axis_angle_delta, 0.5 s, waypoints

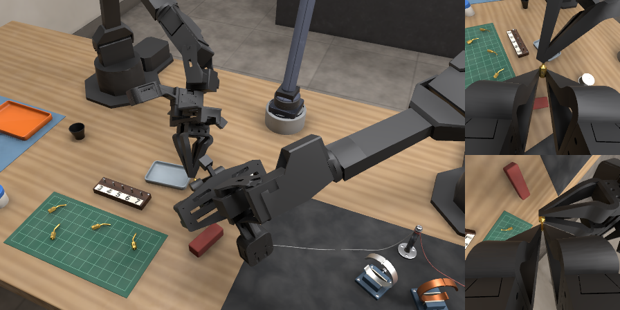R 378 -30 154, 65 27 -71, 36 71 60, 2. L 387 -6 133, -37 -70 -62, -90 43 5, 8. Camera 766 260 651, -64 -34 -69, -47 88 0

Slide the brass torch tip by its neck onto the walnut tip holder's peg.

right position: 0.0 0.0 0.0; rotation: -0.77 0.59 0.22 0.1; gripper: 0.0
left position: 0.0 0.0 0.0; gripper: 2.6
